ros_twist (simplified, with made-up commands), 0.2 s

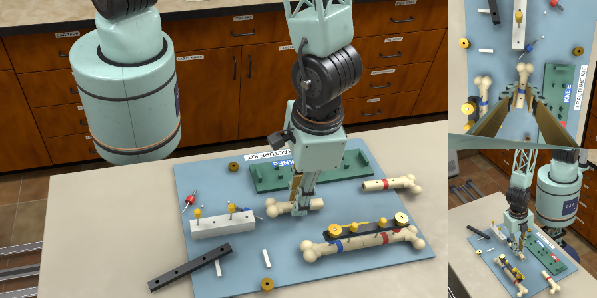R 355 -548 41, 0 0 -100, 6 100 0, 21. Base. Camera 85 -1076 775, 14 69 -71, 98 -18 1

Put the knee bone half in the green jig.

twist: {linear: {x: 0.004, y: 0.054, z: 0.092}, angular: {x: 0.00, y: 0.00, z: 0.04}}
gripper: {position: 0.012}
cmd_vel: {linear: {x: 0.000, y: 0.000}, angular: {z: 0.00}}
